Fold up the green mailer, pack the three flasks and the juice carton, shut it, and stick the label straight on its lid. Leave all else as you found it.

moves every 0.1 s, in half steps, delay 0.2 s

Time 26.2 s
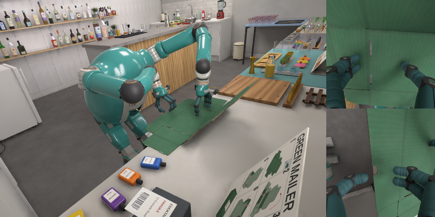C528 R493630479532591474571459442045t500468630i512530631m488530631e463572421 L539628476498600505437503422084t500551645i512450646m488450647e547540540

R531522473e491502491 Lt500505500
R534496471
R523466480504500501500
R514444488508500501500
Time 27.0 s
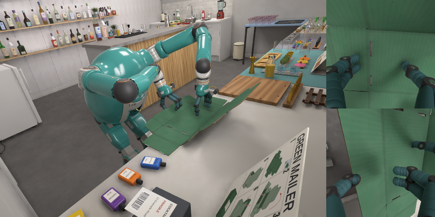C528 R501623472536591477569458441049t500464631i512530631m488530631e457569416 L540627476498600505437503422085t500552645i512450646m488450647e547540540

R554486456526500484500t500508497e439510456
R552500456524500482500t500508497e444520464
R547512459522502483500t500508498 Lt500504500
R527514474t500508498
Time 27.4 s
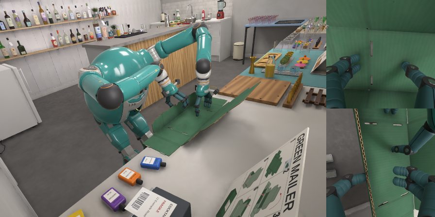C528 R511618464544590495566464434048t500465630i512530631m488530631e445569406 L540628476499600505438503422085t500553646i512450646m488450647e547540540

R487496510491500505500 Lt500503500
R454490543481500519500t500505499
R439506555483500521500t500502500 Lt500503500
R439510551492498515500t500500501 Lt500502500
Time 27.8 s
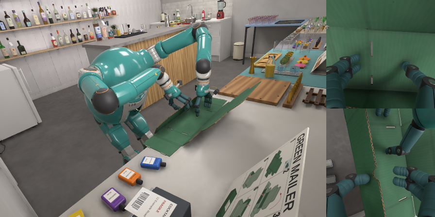C528 R512618463545589496565464433041t500472627i512530631m488530631e441571404 L540628476499600505438503422086t500553646i512450646m488450647e547540540

R445482542505498505500t500497502e509482507
R450458519514498500500t500496502
R443456482520496497500t500496501 Lt500501500
R434466447524494497500
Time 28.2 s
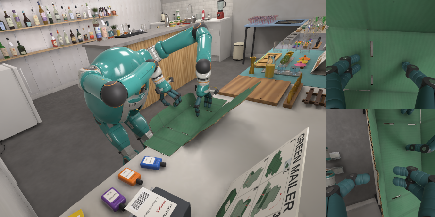C528 R499616474538592495568468435041t500472629i512530631m488530631e448567409 L540628476499600505438503422086t500553645i512450646m488450647e547540540

R428478423526492496500
R429486413526492496500
R431492411526492498500 Lt500501501
R433504413526492496500
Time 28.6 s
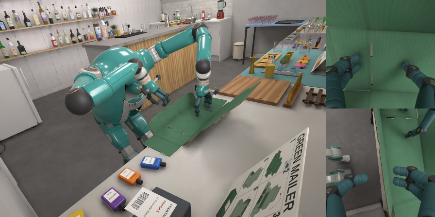C528 R484609462541590513571478433044t500469629i512530631m488530631e422566396 L540628475499600505438503422085t500552645i512450646m488450647e547540540

R438528420526490496500
R445548429526490496500
R452562434526492496500 Lt500500501
R462558447520494495500
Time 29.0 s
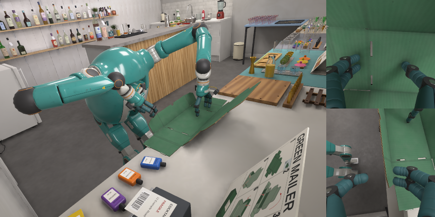C528 R469612445542585534575489435044t500468629i512530631m488530631e379561397 L540628475499600505438503422085t500552645i512450646m488450647e547540540

R480532473
R495508493502498500500
R500500500
hold
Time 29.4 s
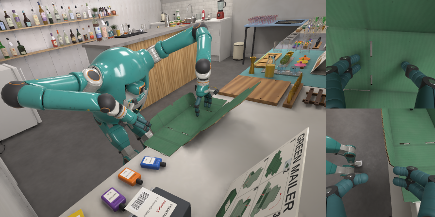C528 R463621436543579544577494436044t500468629i512530631m488530631e366556403 L540628475499600505438503422085t500552646i512450646m488450647e547540540

hold
R534516509500498500500e537534478
R567528517500496500500
R579522499
R573508475
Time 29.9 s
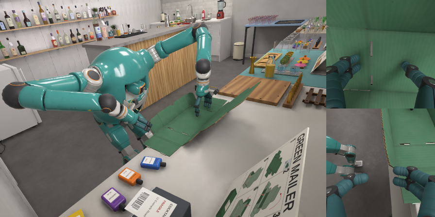C528 R468623438542579546578495437044t500468629i512530631m488530631e374564399 L540628475499600505438503422085t500552646i512450646m488450647e547540540

R570496466498500500500
R570488468
R572484482496500503500
R572484498
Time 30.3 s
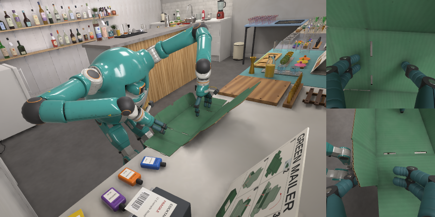C528 R482625434541579546578495438045t500468629i512530631m488530631e385571395 L540628475499600505438503422085t500552646i512450646m488450647e547540540

R570484520499502504500t500501500e578508497
R562486538501502504500e575504501
R548490552505500503500e561506503
R527494551508500501500t500501500 Lt500499500
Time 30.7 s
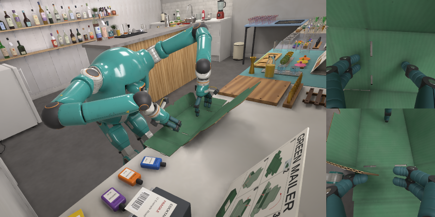C528 R497621433539580545578496438045t500468630i512530631m488530631e401576393 L540628475499600505438503422085t500552646i512450646m488450647e547540540

R490498503502502498500
R460500445495502497500
R457506409498500502500 Lt500499501
R471512397505500507500
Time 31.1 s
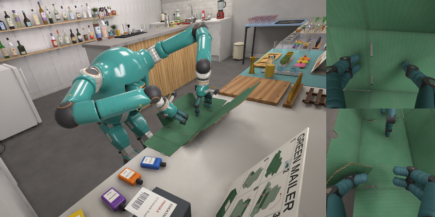C528 R503619440539580547578498438044t500469630i512530631m488530631e408576394 L540628475498600505438503422085t500552645i512450646m488450647e547540540

R488518391512500512500
R504518388516500516500t500499500
R536514398512500510500
R565510418505500505500e596510510
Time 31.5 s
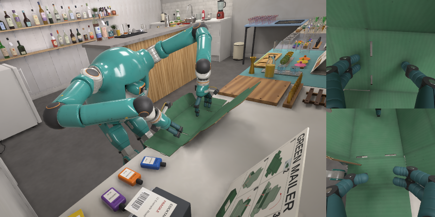C528 R496621419535580549578504438044t500469630i512530631m488530631e401577393 L540628475499600505438503422085t500552645i512450646m488450647e547540540

R578512454
R577512487
R548516523
R513514549 Lt500499501
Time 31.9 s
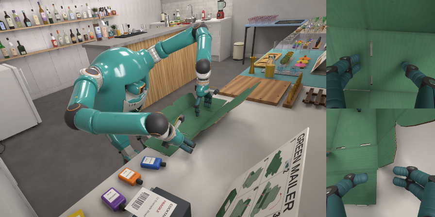C528 R507623401531577555578512438045t500468630i512530631m488530631e419580396 L540628475499600505438503422085t500552645i512450646m488450647e547540540

R477502554
R456488549
R452476547500500502500
R459472552498498502500
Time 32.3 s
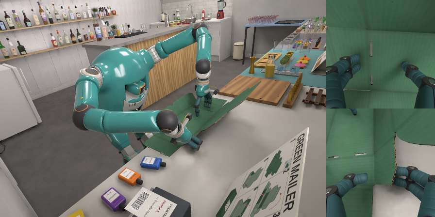C528 R509625411531578554578512438045t500468630i512530631m488530631e417581395 L540628475498600505438503422084t500552646i512450646m488450647e547540540

R478470560498498502500e475474495
R499472565498500500500
R519478564493500493500i500498499
R535490560490498487500
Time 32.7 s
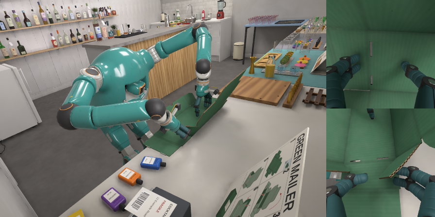C528 R502620421530580553578512438046t500468630i512532631m488530631e411578394 L540628475498600505438503422084t500552646i512450646m488450647e547540540

R547496548494498485500i500498500
R547500532498500488500
R512500498502500498500i500499500 Lt500499500
R473498464505500507500
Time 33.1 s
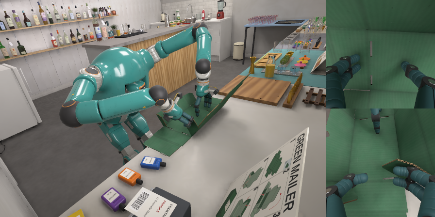C528 R509617434536580548578502438045t500468630i512530630m488530631e415577395 L540628475499600505438503422084t500552646i512450646m488450647e547540540

R454498448506500513500
R452498448504500514500e467484495
R447500453494500511500i500501500
R441504458483498510500
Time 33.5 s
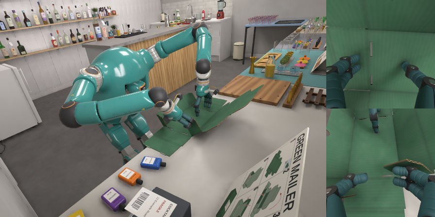C528 R505616428532580551578508438044t500468629i512529630m488530631e411576394 L540628475499600505438503422084t500551645i512450646m488450647e547540540

R438508464473498508500
R439508470467498507500
R463506483478498503500
R489502494492500501500 Lt500499501
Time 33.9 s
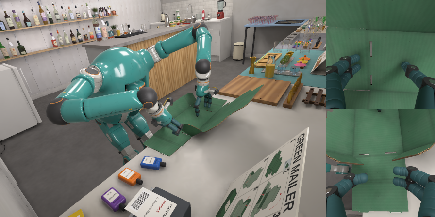C528 R493617420527587541578505438045t500468630i512530630m488530631e403572393 L540628475499600505438503422084t500552645i512450646m488450647e547540540

hold
hold
Rm500501500
Rt500491505i500510506m500510506 Lt500499501
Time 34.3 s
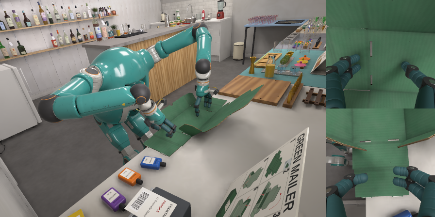C528 R488618417526591532578499438045t500468630i512530630m488530631e399569393 L540628475499600505438503422085t500552645i512450646m488450647e547540540

Rt500470509i500533511m500533511
Rt500449504i500557504m500557504
Rt500445493i500558492m500558492
Rt500460488i500537489m500537489
Rt500479490i500516492m500516492
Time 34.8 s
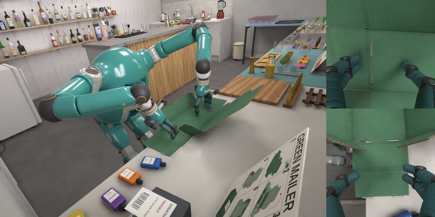C528 R488618417526591532578500438105t500440639i512562642m488562642e399569393 L540628475499600505438503422085t500552645i512450646m488450647e547540540

Rt500491494i500507495m500507495
hold
R502500500504500501500 L499516506507500495500
R510496497522502499500 L497514507502502488500
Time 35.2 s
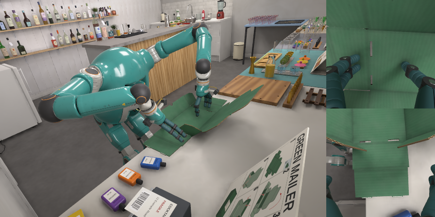C528 R488618417526591532578500438126t500400627i512599631m488600631e399569393 L540628475499600505438503422085t500552645i512450646m488450647e547540540

R519490493540504498500 L495514505495502480500
R523490493548504497500 L495514505493502477500
R523490495548502497500 L495514505492502475500
R521490495548502497500 L495516507490502475500
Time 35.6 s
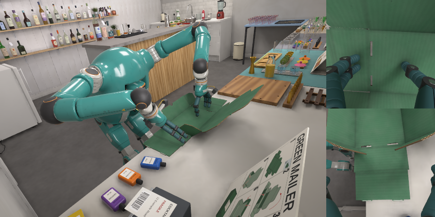C528 R490616417527585546577509437126t500398626i512599631m488602629e400572393 L539628475505600501438504422084t500551646i512450646m488450647e547538541

R523490495550504497500e529532502 L495516505490502475500
R523492495550504499500e531536506 L497516505492500475500
R523490495548504499500e534546509 L497518505493500477500t500501501
R526492496548504497500e536558513 L498518502498500484500
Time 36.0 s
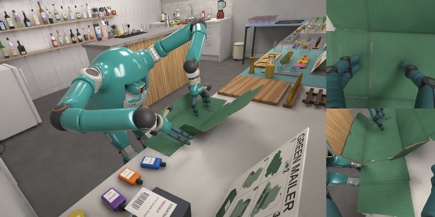C528 R495613417530561573577530444126t500398626i512599631m488602629e406579394 L538627476522597489438505422083t500550646i512450646m488450647e545533543

R526494496548504497500e537570519 Lt500502501
R528498500548502497500e544572526 Lt500503501
R535502505544502498500e553568531 Lt500504500
R541512518528500500500e553556533
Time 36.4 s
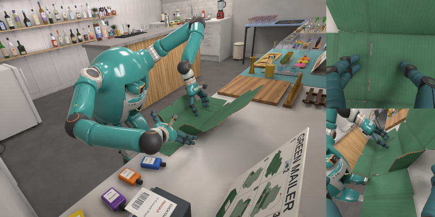C528 R501609416533526591576549458126t500398626i512599631m488602629e417596398 L538627476531594483438506422082t500549646i512450646m488450647e544531542

R540518529512496498500e546536528 Lt500505500
R525516535499494496500
R509512535489494494500 Lt500505501
R490514528478494485500 Lt500506501
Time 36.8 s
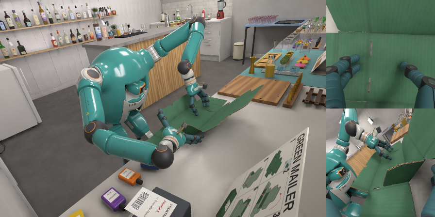C528 R509611421531509595578555469126t500398626i512599631m488602629e426605404 L538627476531594483438506422082t500550645i512450646m488450647e544531542

R477522520469490478500
R474526514464488475500i500504498 L502518502t500506500
R475528512464488473500i500504497 Lt500507500
R477528511462490471500
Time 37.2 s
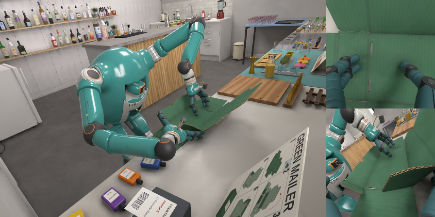C528 R506615427528520594584541466126t500398626i512599631m488602629e422605403 L538627476531594483438506422083t500550646i512450646m488450647e544531543

R482530513462494471500
R486532514463500469500
R488534516467506468500e437506495 Lt500507500
R495528521478516475500e435508499
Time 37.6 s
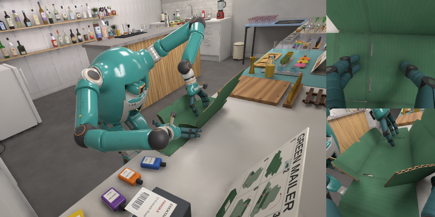C528 R501622430530543585593507463126t500398626i512603628m488602629e410605400 L538627476531594483438506422084t500551646i512450646m488450647e544531543

R505518523491524483500e442512502
R509510523499528490500i500499501
R511506523501526496500
R512498516506522501500 Lt500508500
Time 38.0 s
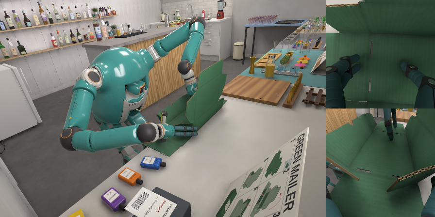C528 R501627434547548574587486453126t500398626i512603628m488602629e400607400 L538627476531594483438506422084t500551646i512450646m488450647e544531543

R512492510509518507500
R511484505512510512500i500498502
R508480499512502516500i500497502 Lt500508499
R506486497510500511500
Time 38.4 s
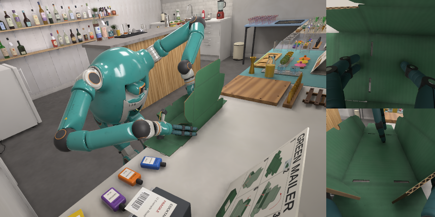C528 R503626437560546565577490437126t500398626i512604627m488602629e395606400 L538627476531594483438506422084t500551646i512450646m488450647e544531543

Ri500497502
R502498500
hold
Lt500508500
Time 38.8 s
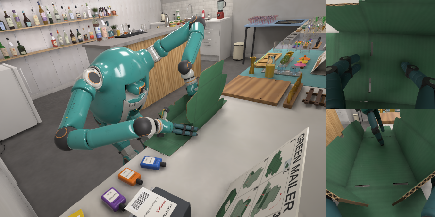C528 R504624437557546567577498436126t500398625i512601630m488602629e396605399 L538627476531594483438506422084t500551645i512450646m488450647e544531543

Rm500495503
Rm500487508 Lt500508501
R502500498m500487508
R501500496m500488508
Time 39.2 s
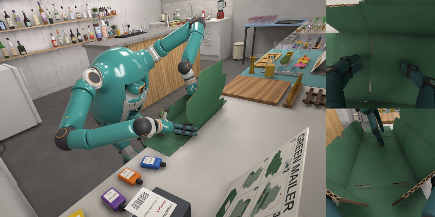C528 R504624437557546567577498436126t500398625i512601630m488601630e396605399 L538627476531594483438506422084t500552645i512450646m488450647e544531543

R501500496t500502502i500498501m500501499
R501502496t500507506i500495504m500499501
R501502496t500512509i500492506m500494503
R501502496t500512508i500491506m500490505
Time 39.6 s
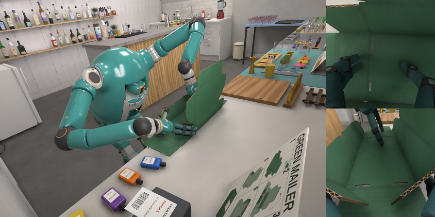C528 R504624437557546568577498436126t500398625i512600630m488591636e396605399 L538627476531594483438506422084t500552646i512450646m488450647e544531543

R501502496t500513508i500488507m500488506
R501504496m500489505
R501504496m500489505
Rt500508505i500495502m500488506
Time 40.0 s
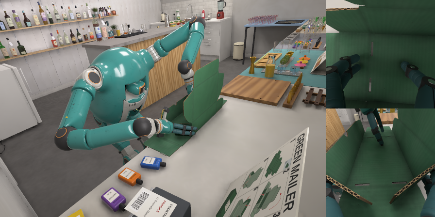C528 R503624436557546568577498436126t500407632i512593635m488587638e396605399 L538627476531594483438506422084t500551646i512450646m488450647e544531543

Rm500488506 Lt500508499
R500504498500500502500t500507505m500487506
Rm500487506
Ri500498501m500486506
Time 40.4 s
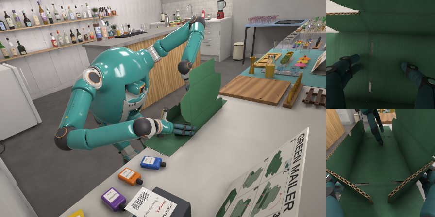C528 R503623435557546568577498436126t500411635i512586638m488584640e396605399 L538627476531594483438506422084t500551646i512450646m488450647e544531543

Rt500507504i500497501m500485506 L500512498t500500501i500505500m500504500
Ri500497502m500484507 L500486498t500491500m500510500
R502506502 L500454500t500490500i500505500m500505500e500490514
R503504508i500498501m500484507 L500430498t500496500i500505500m500505500
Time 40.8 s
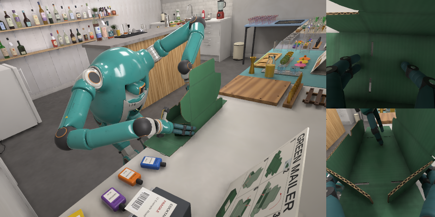C528 R503623435557547568577498437126t500411635i512585638m488583640e396605399 L538627476531594484438507422082t500551645i512452646m488452647e544531543

R506504513500502500500 L500426500i500505500m500503500
R508504515m500483507 L500426500t500501500
R508506515500502502500 L501432508500500500500t500498500e503492536
R509504517 L509460551493502509500t500499500
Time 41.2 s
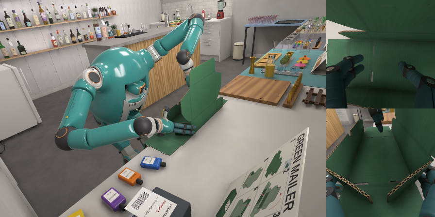C528 R504623437558546567577498436126t500410635i512585639m488582641e396605399 L538612476532594486439509422070t500545646i512458646m488458647e543528547

R506504515 L518492598486502518500t500493500i500505500m500506500
R504504514 L521506620485502522500t500498500i500502500m500502500
L519510620485502524500t500493500i500505500m500505500
L513512617487502524500t500501500i500498500m500498500
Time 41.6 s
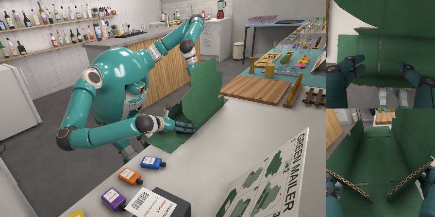C528 R506623440558547567576498435126t500410635i512585639m488582641e398605399 L541606494521595477437496422062t500541646i512461646m488462647e547533577

Ri500500501m500482507 L506520612489502522500t500501500
L489540591496502517500m500497500
L479558562504502512500
L497560521
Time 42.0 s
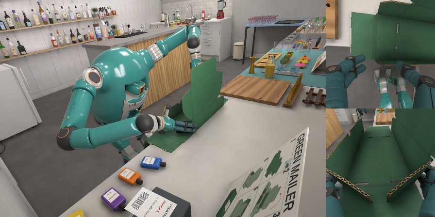C528 R506623440558547567576498435126t500410635i512585639m488582642e398605399 L541609515507595469438480424063t500541646i512460646m488461647e542545604

Ri500498500m500481507 L524552484
L542530454503500504500e532474439
L545510433505502505500e538466414
Rm500480507 L527500417509502509500
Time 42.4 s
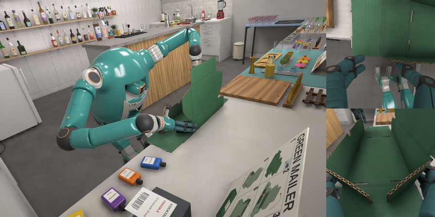C528 R506623440558547567576498435126t500409635i512585639m488582642e398605399 L542622518502596471438479424064t500541646i512460646m488460647e540549609

L499500411512502512500t500501500
L468498420510504513500
L442500434510504513500t500505500
L430500462510502511500t500505500e504482433
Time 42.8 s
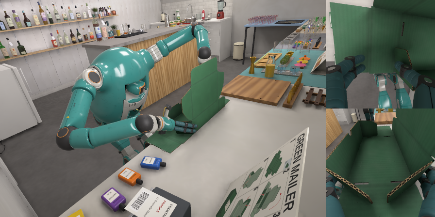C528 R506623439559547566575498434126t500410635i512585638m488582641e397605399 L546622501494597478438479424061t500538645i512460646m488460647e548542587

L439500486t500504500e497482464
L502500500495498495500
L572500506485496482500
L607496517480492475500
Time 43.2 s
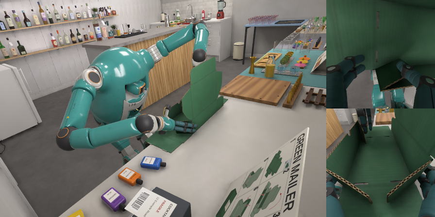C528 R506623440558547567576498435126t500409634i512584639m488581642e398605399 L534622493489598483438479425065t500543645i512460646m488460647e550538572

Rt500507504i500492504m500483506 L613494530482492472500t500499500
L615490542493496483500
L616486546507500495500t500498500e494506529
L614488522515504506500e506498475
